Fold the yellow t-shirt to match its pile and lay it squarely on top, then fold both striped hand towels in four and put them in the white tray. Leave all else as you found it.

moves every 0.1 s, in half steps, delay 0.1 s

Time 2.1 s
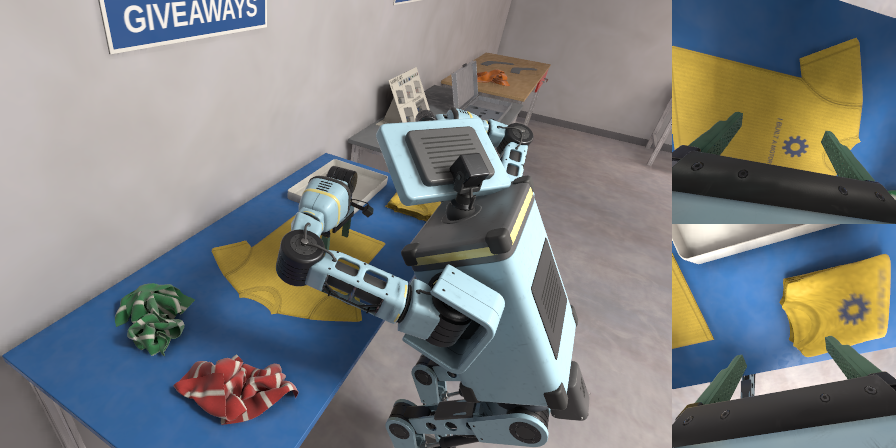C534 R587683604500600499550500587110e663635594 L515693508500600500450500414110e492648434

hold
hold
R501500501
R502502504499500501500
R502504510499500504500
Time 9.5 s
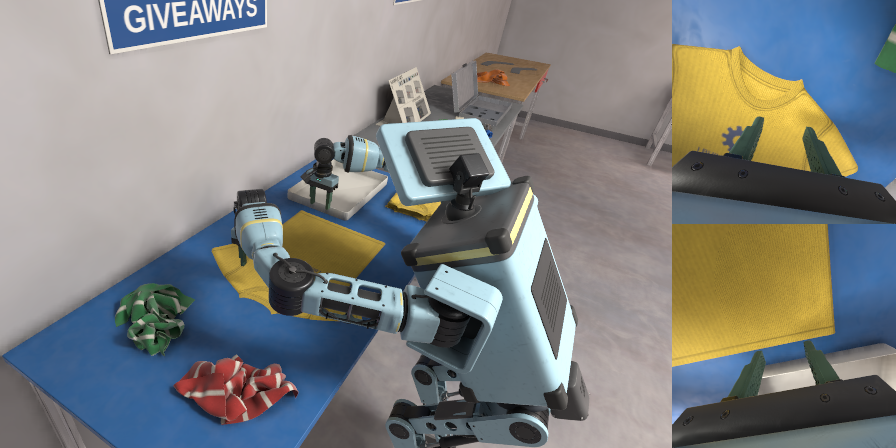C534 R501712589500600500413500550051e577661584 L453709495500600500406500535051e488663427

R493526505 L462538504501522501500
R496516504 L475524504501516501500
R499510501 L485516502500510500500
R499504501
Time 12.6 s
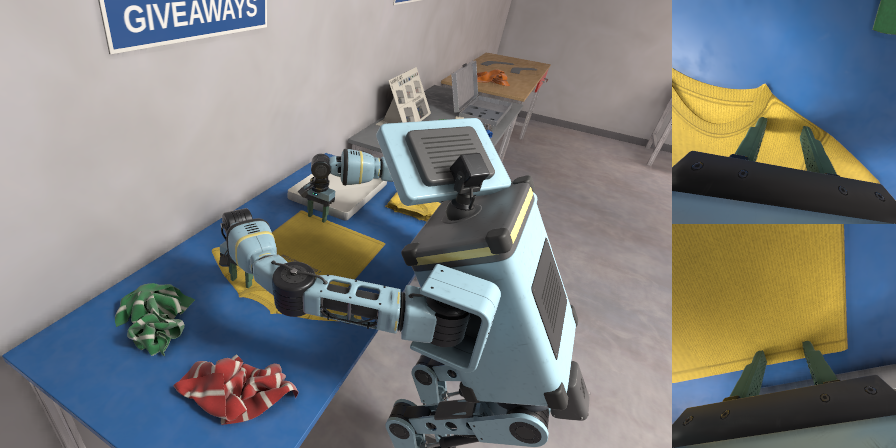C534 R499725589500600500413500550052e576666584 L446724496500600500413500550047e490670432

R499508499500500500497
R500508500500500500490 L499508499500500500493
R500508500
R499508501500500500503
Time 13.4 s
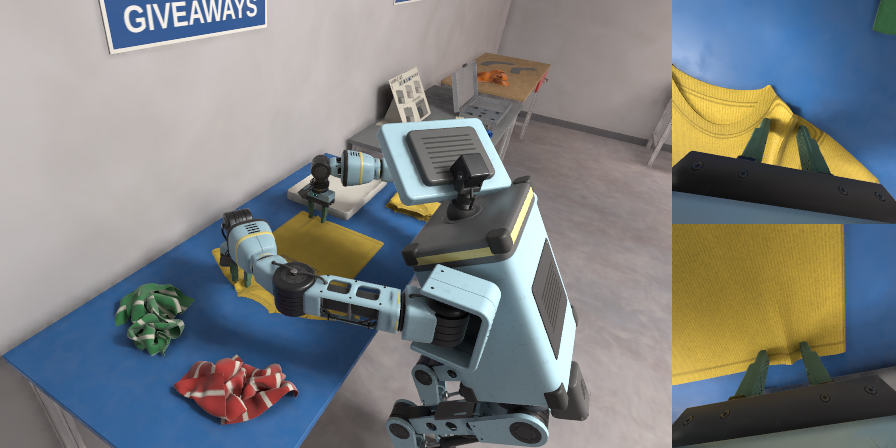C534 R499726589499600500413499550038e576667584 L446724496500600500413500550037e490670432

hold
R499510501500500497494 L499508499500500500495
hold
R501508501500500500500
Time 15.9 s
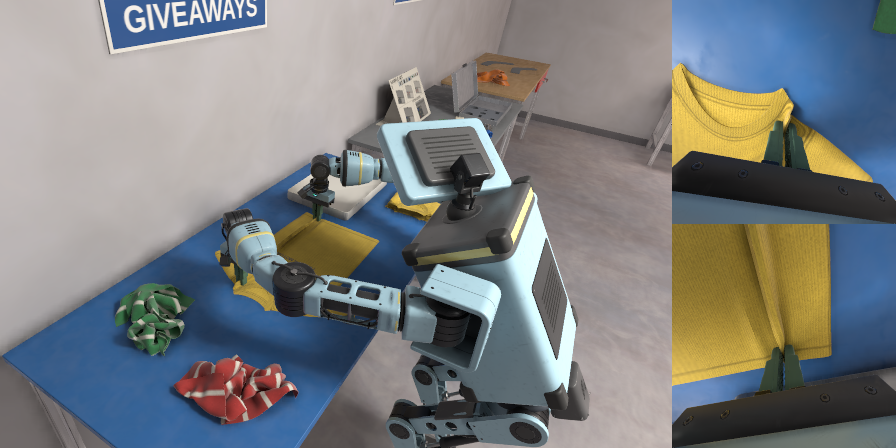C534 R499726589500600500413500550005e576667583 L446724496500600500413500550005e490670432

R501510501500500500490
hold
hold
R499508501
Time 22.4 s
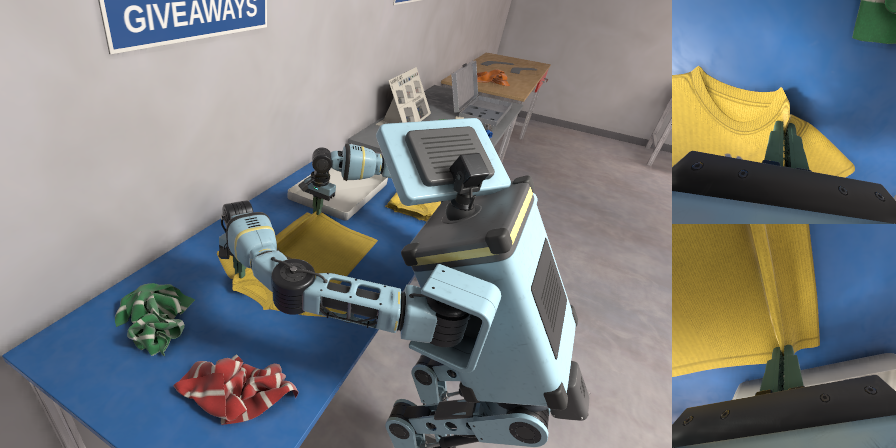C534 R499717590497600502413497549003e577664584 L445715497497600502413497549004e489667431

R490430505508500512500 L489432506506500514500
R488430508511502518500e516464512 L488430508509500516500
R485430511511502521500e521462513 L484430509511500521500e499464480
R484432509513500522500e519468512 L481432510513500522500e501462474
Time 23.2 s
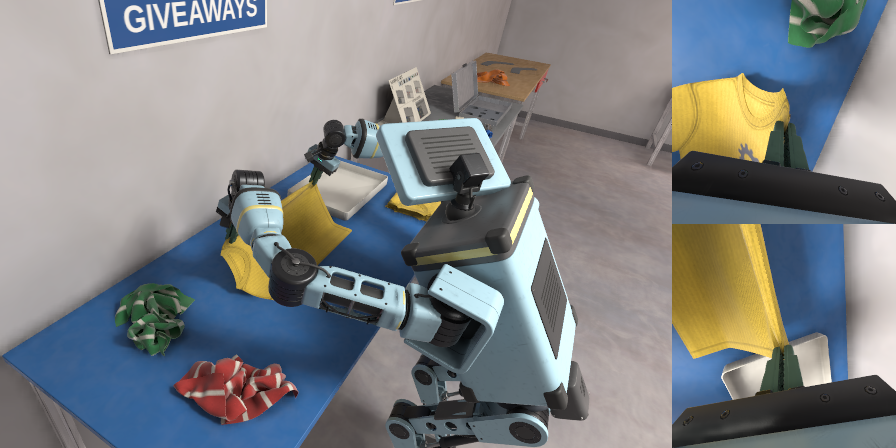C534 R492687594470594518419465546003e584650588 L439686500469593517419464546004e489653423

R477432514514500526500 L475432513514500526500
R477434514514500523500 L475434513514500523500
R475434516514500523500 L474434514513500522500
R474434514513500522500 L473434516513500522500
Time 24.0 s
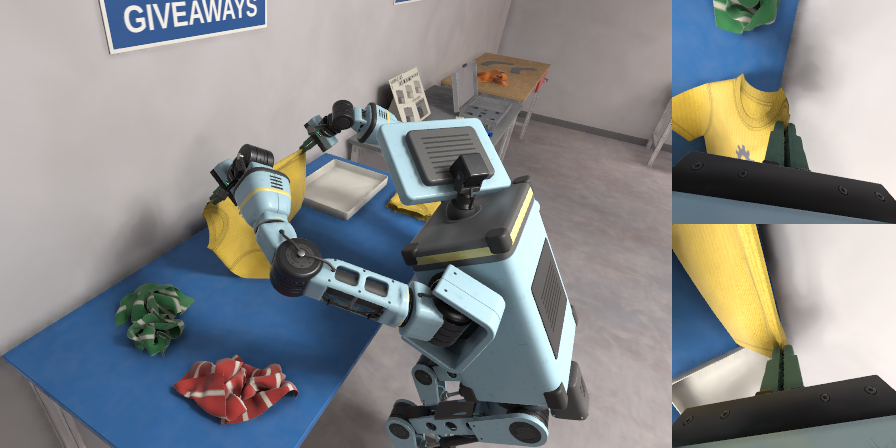C534 R480657601439571535438430535003e587641587 L427655507439571535438430535004e491645422

R466436520513500525500 L464436519514500523500e506480511
R464438522514500523500 L464436522513500525500e508484512
R463436520514500523500 L462438522513500525500
R460436521513500525500 L460438521513500525500
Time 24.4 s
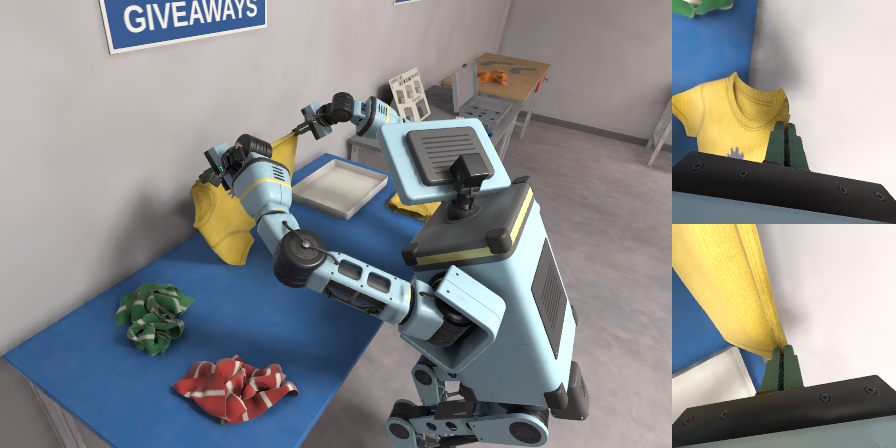C534 R473645604429558540449419528003e586639586 L420643511429558540450419529004e492641424

R462440522513502525500 L460440521514500523500
R466450520513502522500 L466448520513500522500
R473460516511500518500 L473460516508500518500
R482472511508500512500 L481472510505500512500
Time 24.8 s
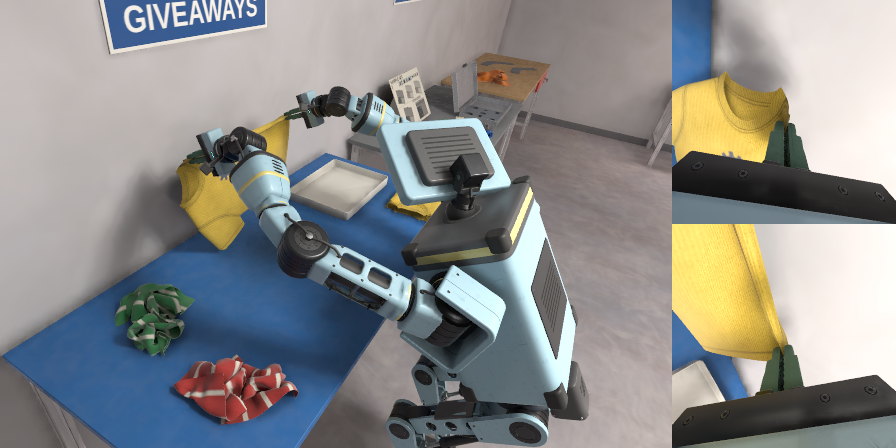C534 R466633609421542545463409521003e581637581 L412632515421542545463409521004e493640430

R491484508503500508500 L489482506505500507500
R495492503502500504500 L495492503
L499496501501500501500
L500500500
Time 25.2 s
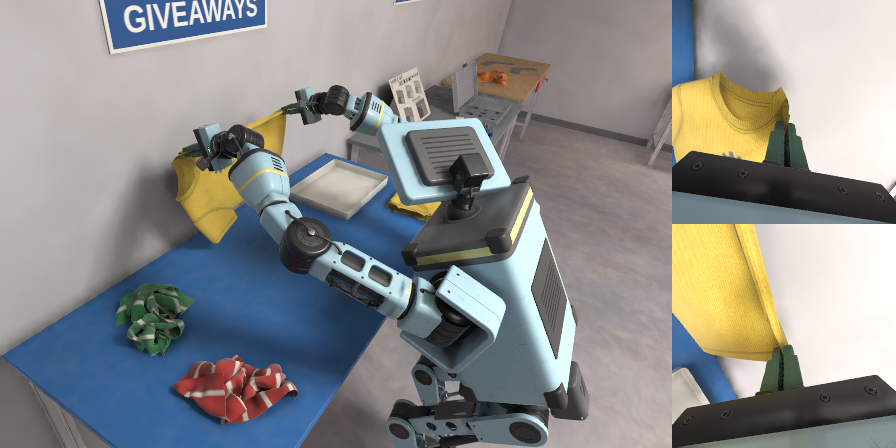C534 R464630610419537546468407519003e580637580 L410628517420538546467408519004e494639433

hold
hold
hold
hold
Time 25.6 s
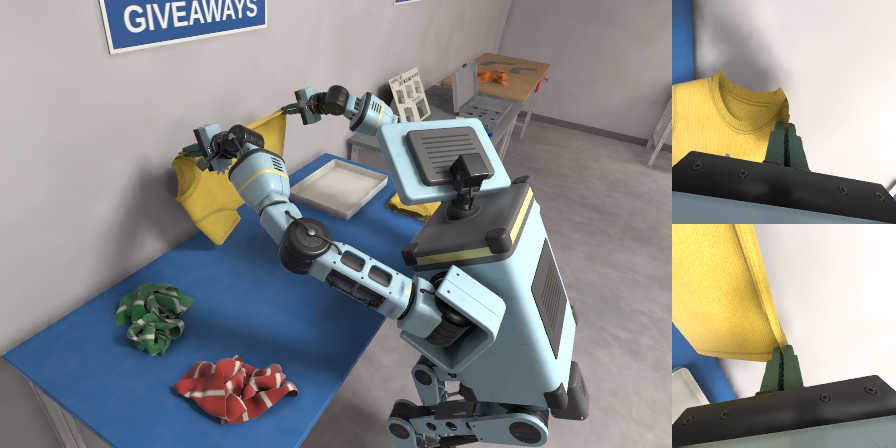C534 R464630610419537546468407519003e580637580 L410628517420538546467407519004e494639433

hold
hold
hold
hold
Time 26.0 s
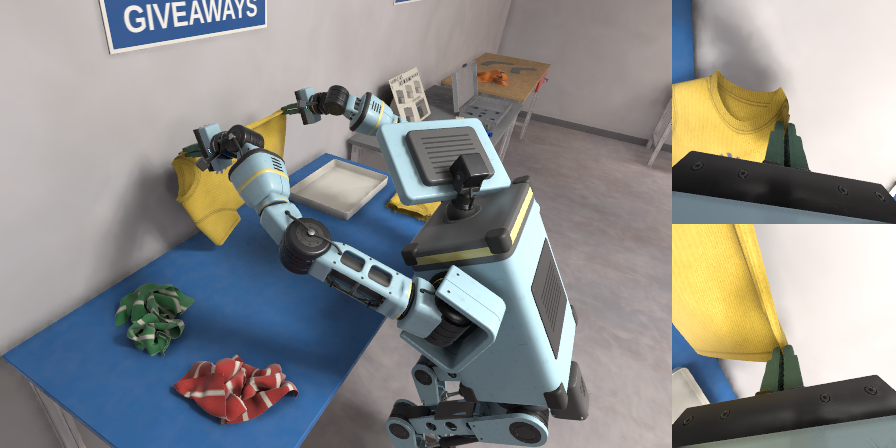C534 R464630610419537546467407519003e580637580 L410628517420538546467408519004e494639433

hold
hold
hold
hold
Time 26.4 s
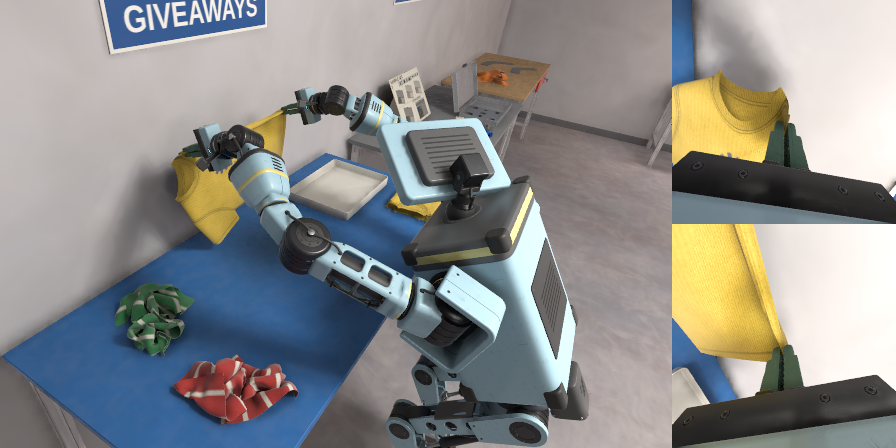C534 R464630610419537546467407519003e580637580 L410628517420538546467408519004e494639433

hold
hold
R504502498499500499500 L504502498
R510506495498500496500 L510506495499500499500
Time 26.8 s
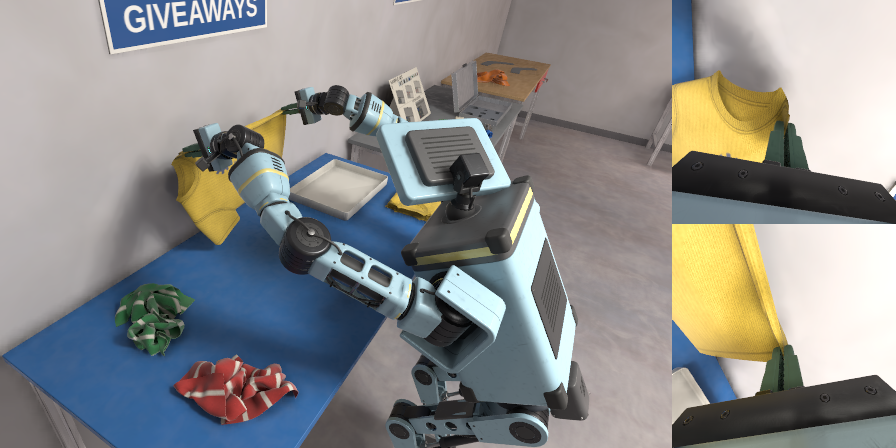C534 R464630610420538546467408519003e580637580 L410629517420538546467407519004e494639432

R518512489497500492500 L519514488495500493500
R526520483494500489500 L527520481494500489500
R537530480491500486500 L537528477492500485500
R545536476491500484500e530496524 L544536475490500481500
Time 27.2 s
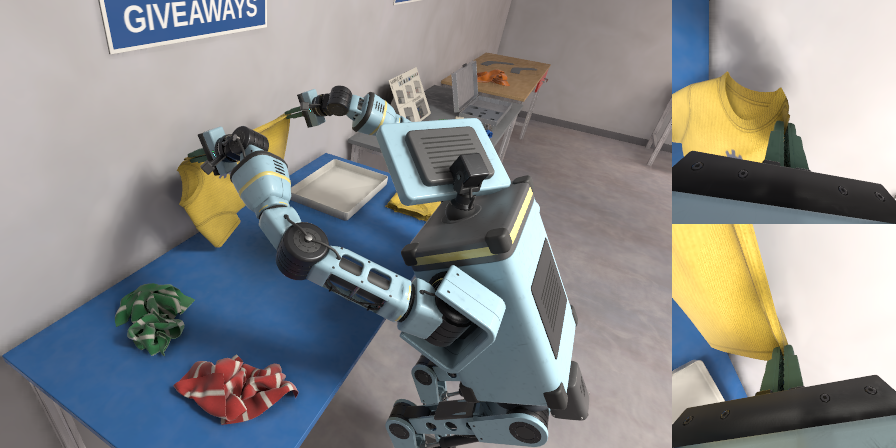C534 R469635607423546544460411523003e584637583 L416633513423546544461411523004e493640427

R548540473492500482500 L547540475490500481500e495498463
R548542473491500484500 L548542473491500484500
R545542473491500484500 L547542472491500484500
R544544475491500484500 L545546473491500484500
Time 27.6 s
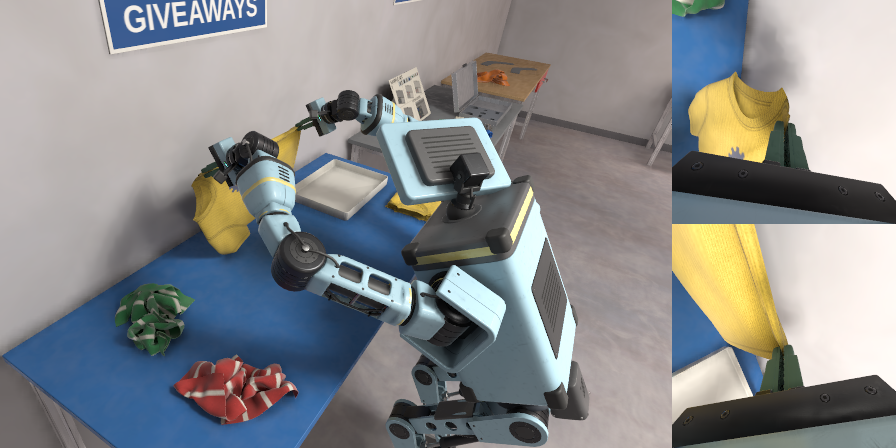C534 R479643601429558541450418529003e590638589 L426642507429558541450418529004e491641418

R544544475492500485500 L544544475492500485500
R545546476492500488500 L545544476492500488500
R544546475492500488500 L544544475492500488500
R543546476494500486500 L543546476494500486500
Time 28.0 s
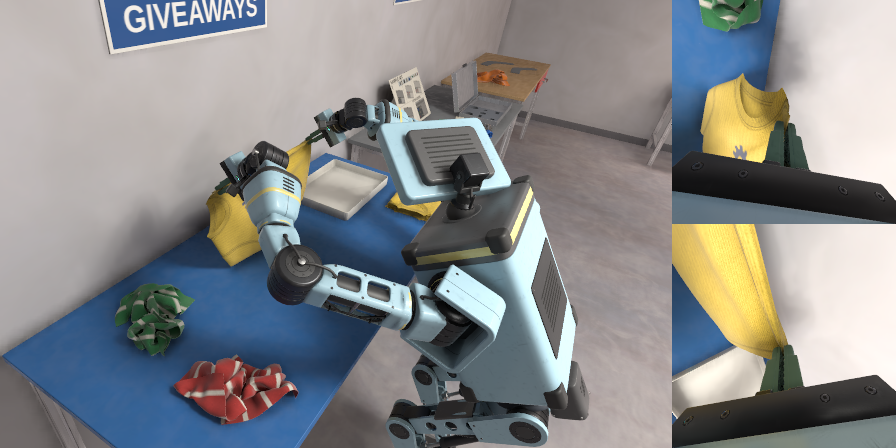C534 R489653595435566537443425533003e596640593 L436651502435566537443425533004e490644412

R543544476494500486500e523504513 L543546476494500486500
R544544475492500488500 L544546475492500488500e500504476
R545544476492500488500 L544546475491500486500
R543546476492500485500 L545544476492500485500
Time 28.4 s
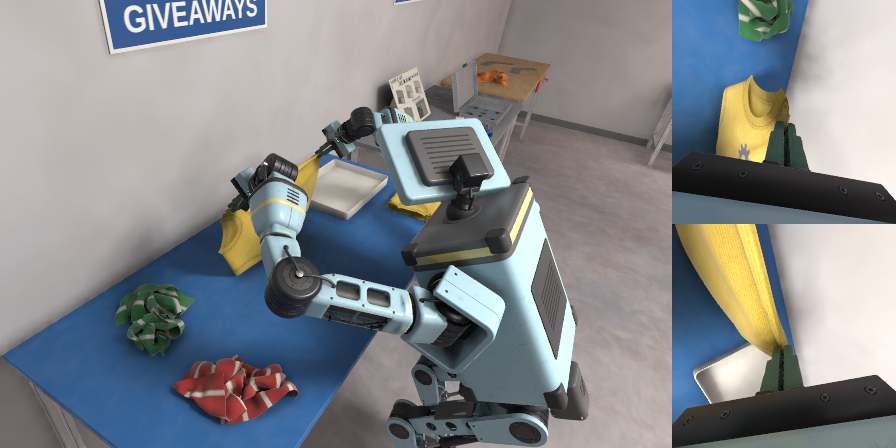C534 R498663590441573534436432537003e601642596 L445661497441574533436432537004e490646406

R543546476492500485500 L544546475494500486500
R543546476494500486500 L543546476492500488500
R543546476492500488500 L543546476492500488500
R543546476492500488500 L543544476494500486500
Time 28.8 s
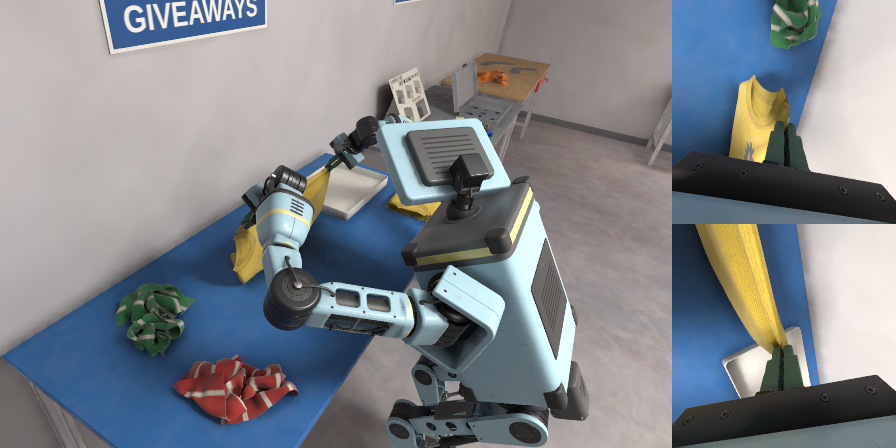C534 R506671585448580530431440539003e604645598 L453669492447580530431439540004e490648402

R543546476494500486500e519506509 L541546475492500485500
R543546476494500486500 L543546476491500486500
R543546476494500486500 L544546475492500488500
R543548476491500486500 L544546475494500486500
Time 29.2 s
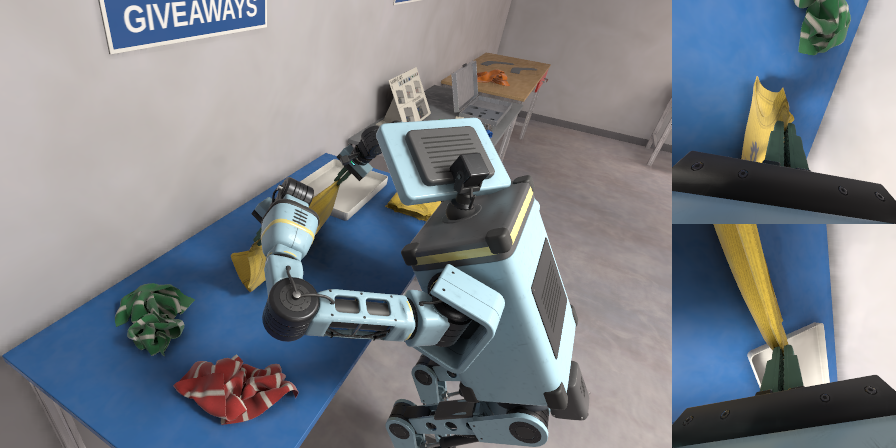C534 R516681580455585526426448542003e608647600 L462679487455586525426448543004e490651398

R541546478492500488500 L543546476494500486500
R541546478494500486500 L543546476492500488500e503506484
R543546476494500486500 L543546476492500488500
R543546476492500488500 L544544475494500486500
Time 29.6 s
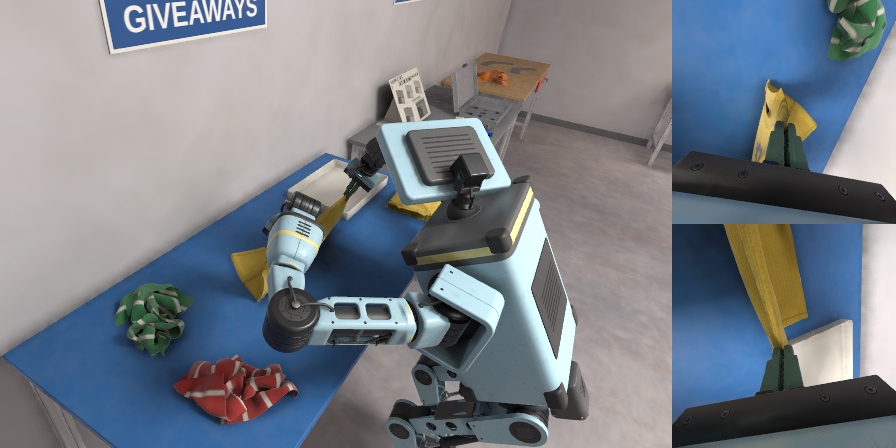C534 R526692574464591521421459545003e611651602 L472690481464591520421459545004e491655393

R543546476492500488500 L544546475492500485500
R543546476492500485500 L543546476491500486500
R541546475492500485500e506510503 L543546476491500486500
R541548475494500486500e512508505 L543546476494500486500
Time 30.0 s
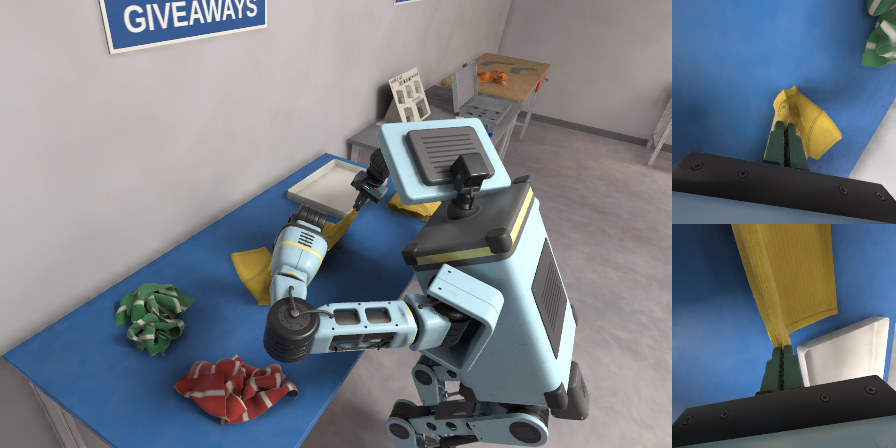C534 R535702569474595515417469547003e614655603 L482700476473595515417469547004e491658390

R543546476492500488500 L543546476494500486500
R543546476491500486500 L541546475491500486500
R543544476492500485500 L544544475491500486500
R544544475492500485500 L544544475492500485500
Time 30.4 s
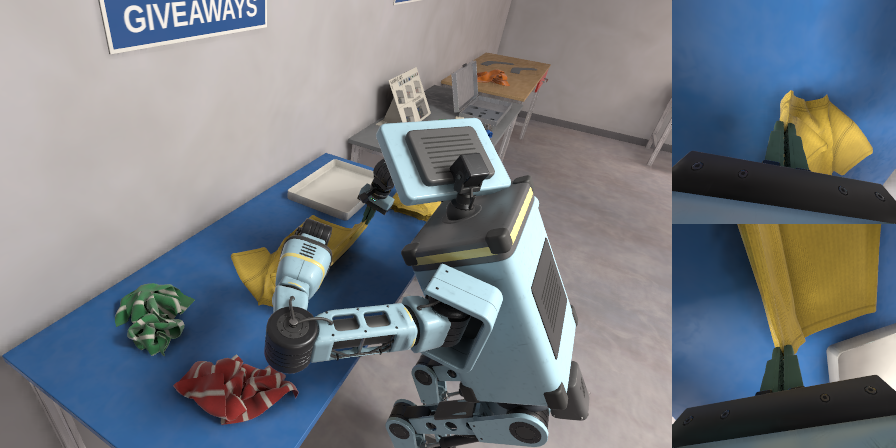C534 R543711564481598510415479549003e616657604 L490709471481598510415479549004e491662388

R545542473492500488500 L545542473492500485500
R545538476492500488500 L545538473494500486500
R540530479494500489500 L543530476494500489500e504506493
R533524481495500490500 L534522483494500492500
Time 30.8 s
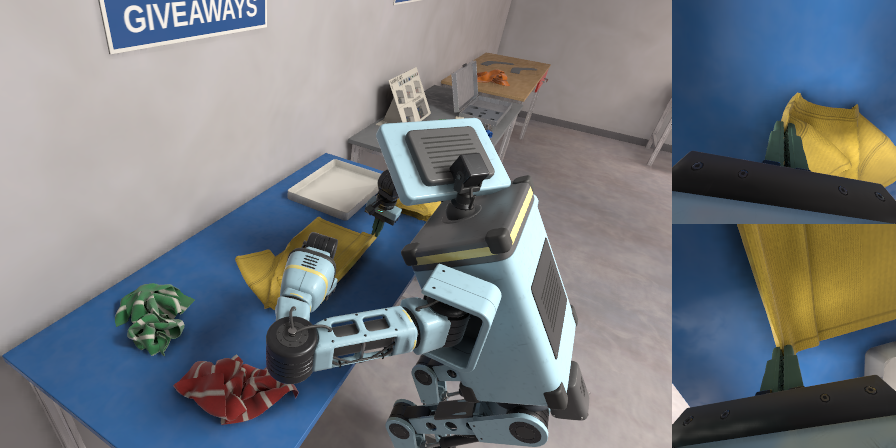C534 R554720559491600505414490550003e618662605 L500718465492600505414491550004e492666385

R522516487497500492500 L522514487495500493500
R514510494497500495500 L514510491497500495500
R505502497
R501500499
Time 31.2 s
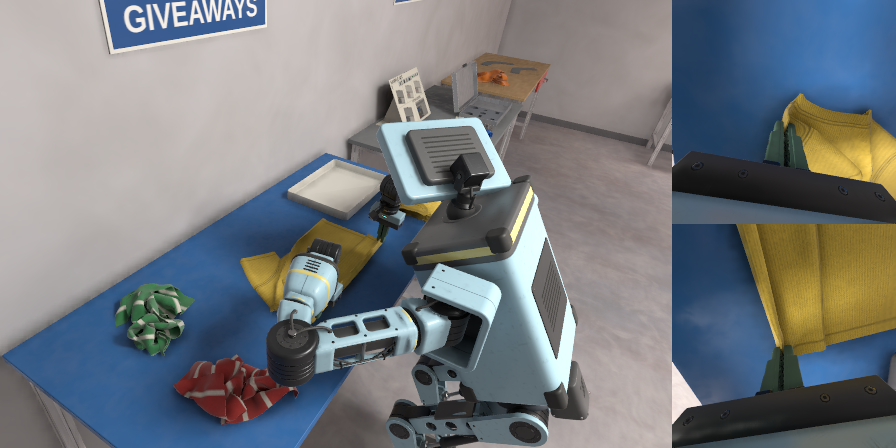C534 R557722557495600503413494550003e618663605 L504720463495600502413495550004e492666385

hold
R500500500
R501500499500500497500 L501500501
R505500497498500496500 L507500498498500496500
R511500494495500493500 L512500492497500492500
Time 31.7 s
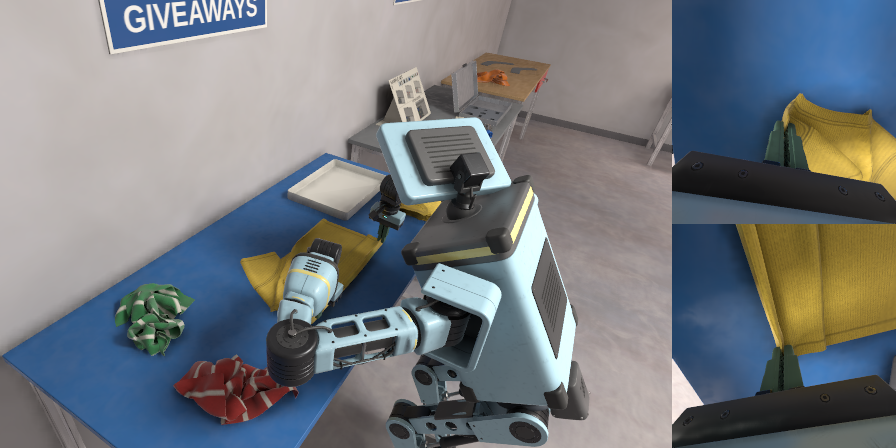C534 R557722556496600502413495550003e618663605 L504720463495600502413495550004e492667385

R523502489492500488500 L523500486492500488500
R533502481491500484500 L533502481489500482500
R538502478489500479500e501496501 L537502480489500479500
R537502480489500479500 L534502480489500479500
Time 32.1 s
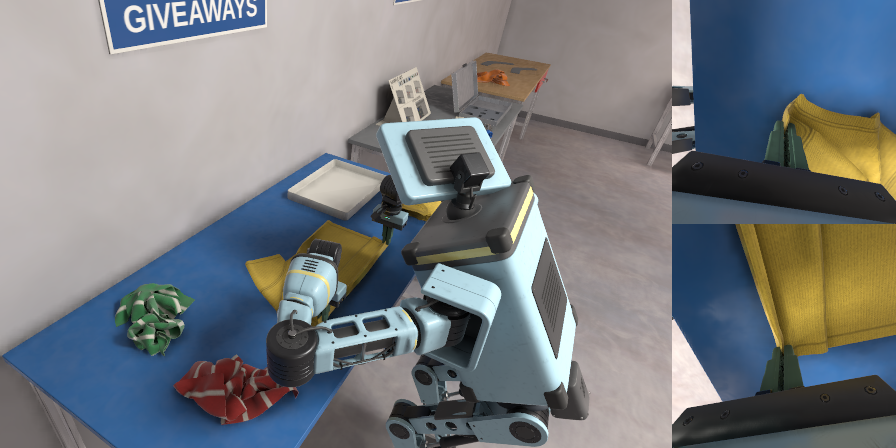C534 R563722553505600497414506550003e619663605 L509721460506600497413507549004e492667385

R527502484492498485500 L527502484492500485500
R516502491495498490500 L518502489495500490500
R508500497497500495500 L508500494
L503500497499500499500
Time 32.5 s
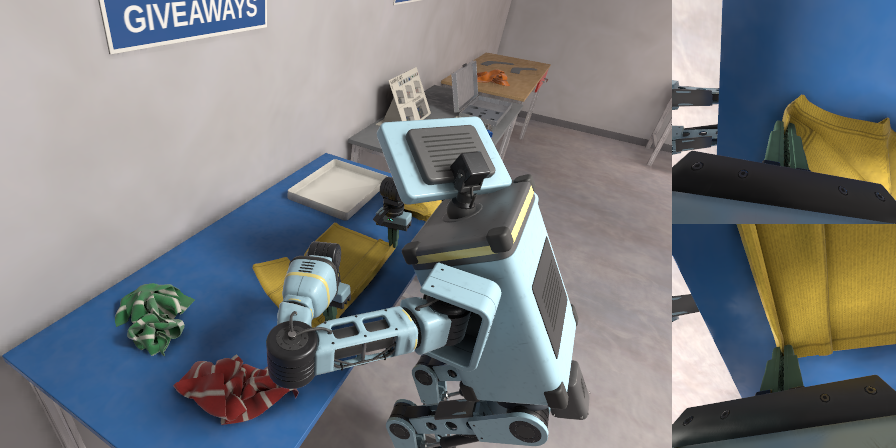C534 R568723550515598491414517549003e618663605 L514721457515599492414517549004e493667384

hold
hold
hold
R501500499500500500510 L501500501500500500510
R504500498500500500514 L503498500499500499513
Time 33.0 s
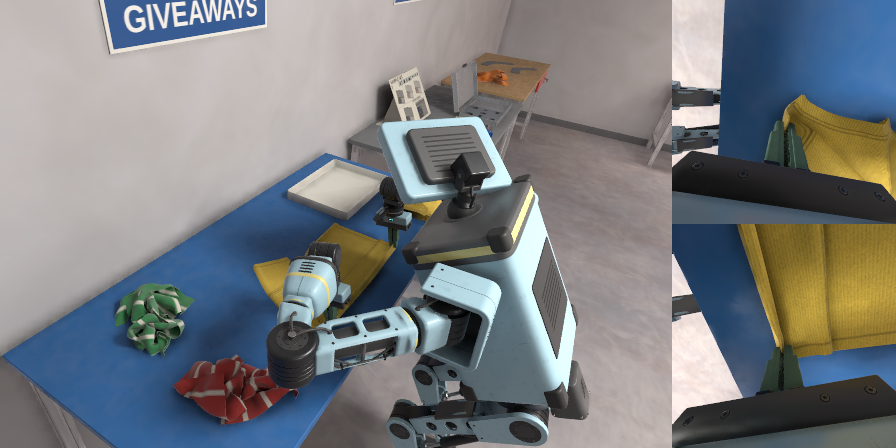C534 R568723550515598491414518549003e618663605 L514721457515598491414517549005e493667385

R505498497499500499500 L505498497
R507498495500500497511 L507498495499500499512
R507498495500500497500 L507498495
R507498495499500499511 L508498497500500497511
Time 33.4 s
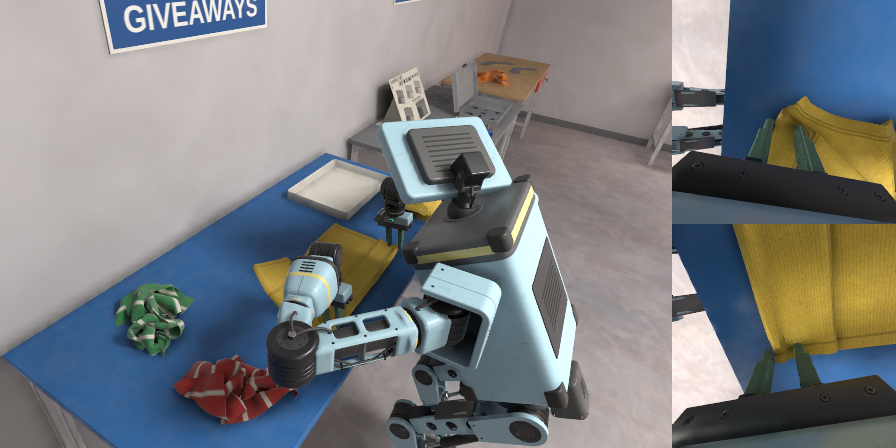C534 R569722550516598491415519549028e619663605 L516720456516598490415519549029e493667385

R508498497499500499500 L508498497500500497500
R510498495499500499506 L508498497500500497505
R507498495499500499500 L507498495499500499500
R503498497499500499500 L505498497499500499500
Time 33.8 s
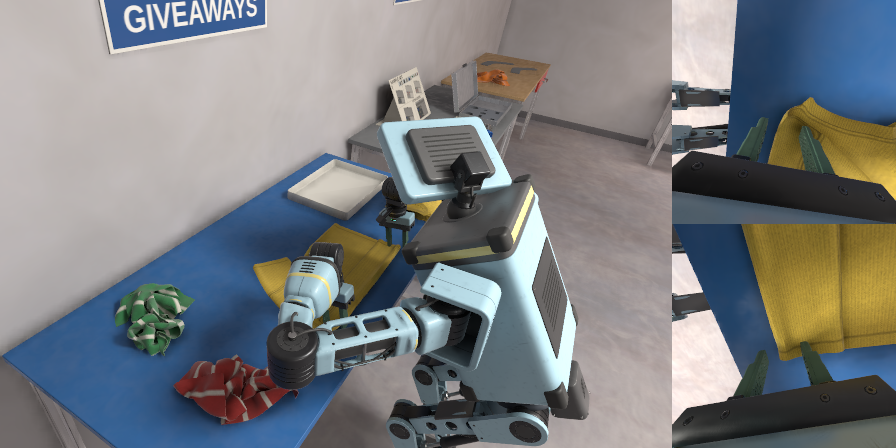C534 R571722549517598490415520549045e619663605 L517720455518598490415520549045e493667384

hold
R500500500
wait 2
R500494500 L500494500
R500484500 L500486500
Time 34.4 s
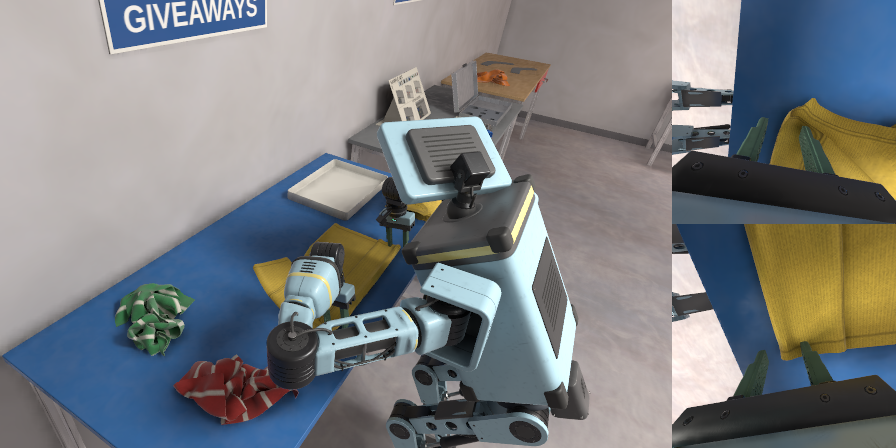C534 R571722548518598489415521549045e619663605 L518720455518598490415521548045e493667384

R500468500501500501500 L497472500501500501500
R499454501 L497458500
R497442503503500503500 L496450502502500504500
R495438503503500505500 L493446505502500504500
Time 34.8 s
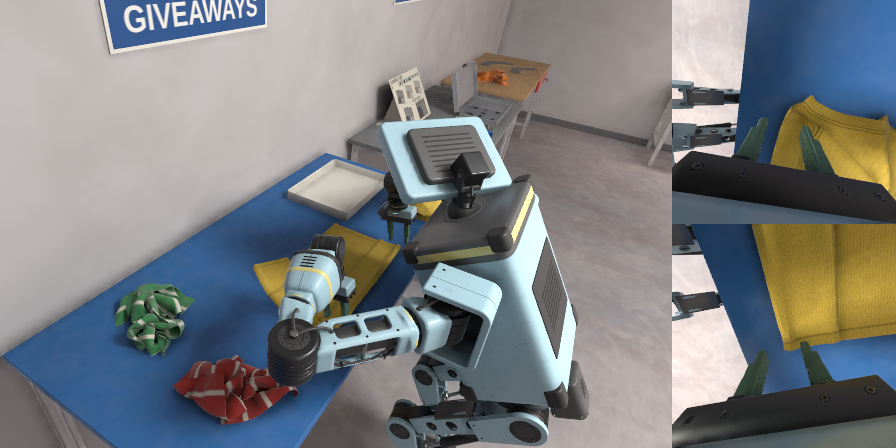C534 R571714549517598490415519549045e620660605 L517713455517598491415520549045e493665384

R490448505503500505500 L491452508502500504500
R485460508502500504500e498474496 L484462512503500505500
R478468513502500504500 L476468518503500505500
R473468516503500505500 L470470524503500505500e495480517
